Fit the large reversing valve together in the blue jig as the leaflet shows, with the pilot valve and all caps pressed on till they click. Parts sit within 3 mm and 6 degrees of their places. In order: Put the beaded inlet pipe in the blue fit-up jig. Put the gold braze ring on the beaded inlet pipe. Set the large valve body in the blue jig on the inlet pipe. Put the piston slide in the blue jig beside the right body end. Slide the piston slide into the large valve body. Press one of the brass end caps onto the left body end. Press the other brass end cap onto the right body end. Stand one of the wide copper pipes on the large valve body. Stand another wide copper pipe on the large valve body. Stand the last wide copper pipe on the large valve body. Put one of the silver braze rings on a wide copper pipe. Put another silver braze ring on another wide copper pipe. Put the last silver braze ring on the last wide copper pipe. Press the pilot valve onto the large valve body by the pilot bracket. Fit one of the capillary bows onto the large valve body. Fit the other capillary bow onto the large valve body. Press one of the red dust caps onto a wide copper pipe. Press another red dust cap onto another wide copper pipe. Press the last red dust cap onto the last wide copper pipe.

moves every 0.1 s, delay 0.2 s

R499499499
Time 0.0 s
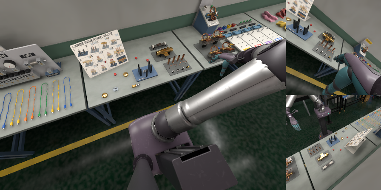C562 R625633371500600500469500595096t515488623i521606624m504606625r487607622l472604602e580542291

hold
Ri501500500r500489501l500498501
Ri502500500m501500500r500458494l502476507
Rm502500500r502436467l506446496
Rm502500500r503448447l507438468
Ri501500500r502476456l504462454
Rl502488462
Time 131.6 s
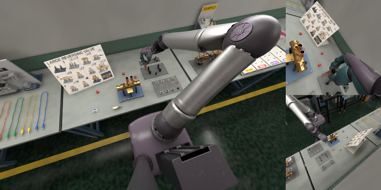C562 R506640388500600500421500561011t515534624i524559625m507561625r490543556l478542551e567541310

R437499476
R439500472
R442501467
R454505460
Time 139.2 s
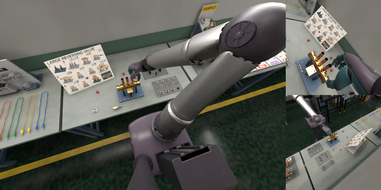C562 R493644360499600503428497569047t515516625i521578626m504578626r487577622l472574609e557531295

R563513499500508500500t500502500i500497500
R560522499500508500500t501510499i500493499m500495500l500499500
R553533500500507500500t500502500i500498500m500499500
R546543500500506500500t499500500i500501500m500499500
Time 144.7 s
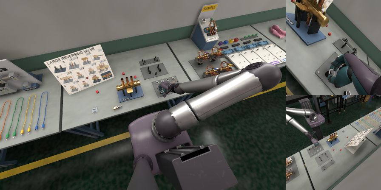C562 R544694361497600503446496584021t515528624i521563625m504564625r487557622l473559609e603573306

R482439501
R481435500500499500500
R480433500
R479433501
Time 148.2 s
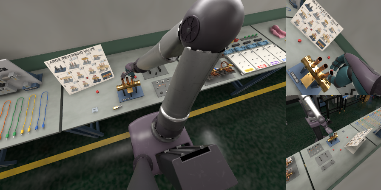C562 R483650366499600504440496580020t515528624i521563625m504564625r487557622l473559609e536529302

R501514499
R502521499e491507520
R501527499e488510526
R501530499e488513529
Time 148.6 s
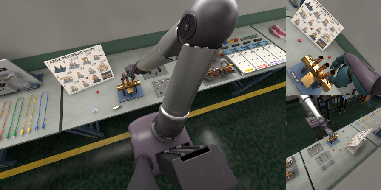C562 R483654366498600504440496580020t514528624i521563625m504564626r487557622l473559609e535531305

R501530499
R501524499
R501516499
R501508499
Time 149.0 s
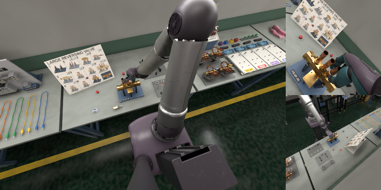C562 R483663366498600503440496580020t514528624i521563625m504564626r487557622l473559609e532535315

Rt501505499
hold
hold
Rt501503500i500498500
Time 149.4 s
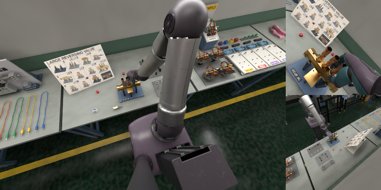C562 R483668366498600504440496580020t515528624i521563625m504564626r487557622l473559609e530537319

Rt500501500i500499500m500499500
Rt500499500i500501500m500501500r500501500l500501500
Rt500497500i500503500m500504500r500504500l500504500
Rt500495500i500505500m500506500r500506500l500506500
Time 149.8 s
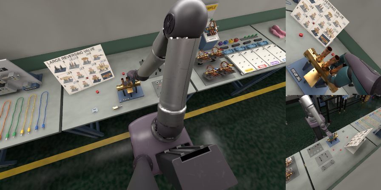C562 R483668366498600504440496580021t515528625i521563626m504564626r487557622l473559609e530537319

hold
Rt500498500i500504500m500503500r500510500l500509500
hold
Rt500501500l500506500
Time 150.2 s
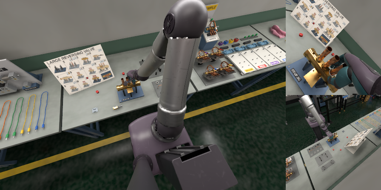C562 R483668366498600504440496580030t515523625i521568626m504569626r487563622l472565609e530537319

hold
hold
R501490499t500499500i500501500m500501500r500501500l500501500
R501480499l500501500
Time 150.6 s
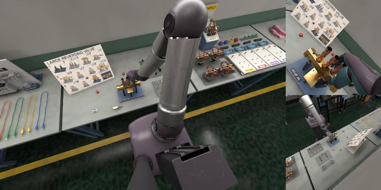C562 R483668366498600504440496580031t515524625i521570626m504570626r487571622l472572609e530537319

R501470499
R501466499499500500500
R501464499
R503464500
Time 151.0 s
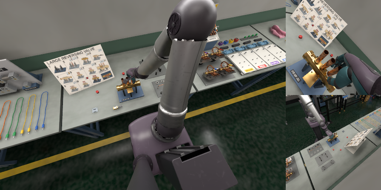C562 R483661366498600504440496580033t515523625i522571626m504571626r487571622l472573609e532534314

R512469500
R523475499500501501500
R534482499
R541488499
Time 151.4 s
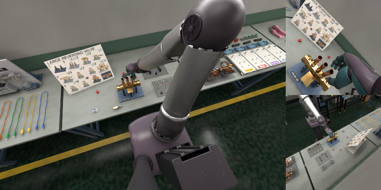C562 R485650366498600503440497580033t515523625i522571626m504571626r487571622l472573609e537530303

R545493498500501500500
R550495498500502500500
R555496498
R560497498500502500500
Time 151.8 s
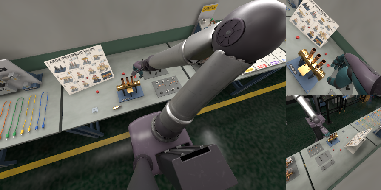C562 R498646365498600503441496581033t515523625i522571626m504571626r487571622l472573609e551530296

R565499498500502500500
R567503498500502500500
R567510498500502500500
R563520498500502500500
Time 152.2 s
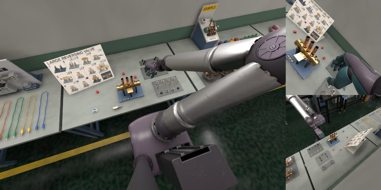C562 R518645365498600503443496582033t515523625i522571626m504571626r487571622l472573609e569534288

R557533498
R549543498
R541552499500501499500
R534557498
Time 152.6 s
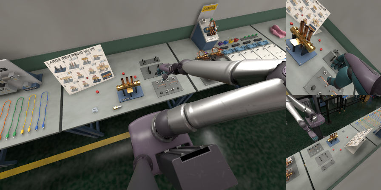C562 R539653365497600503445496583033t515523625i522571626m504571626r487571622l472573609e586544282

R529560498500501499500
R526561498500501500500
R524559498
R519554498500501499500
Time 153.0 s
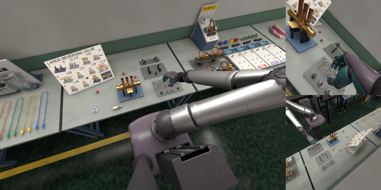C562 R551672365497600503445496584033t515523625i521571626m504571626r487571622l472573609e598557287

R512542499
R505529499
R501515499
hold
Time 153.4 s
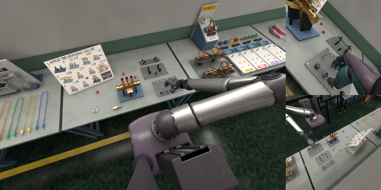C562 R557690364497600503446496584033t515523625i521571626m504571626r487571622l472573609e607571293

R500501499
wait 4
R498499500
hold
hold
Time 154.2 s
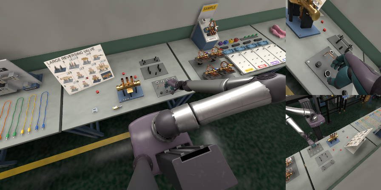C562 R558693364498600503446496584033t515523625i521571626m504571626r487571622l472573609e608574295

hold
R499508499
R498516499
R498522500
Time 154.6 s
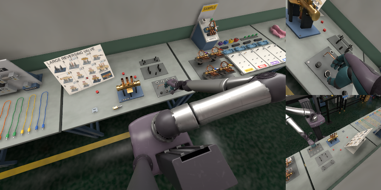C562 R558693365498600503446496584033t515523625i521571626m504571626r487571622l472573609e607574296

R499520500
R500513500
hold
hold
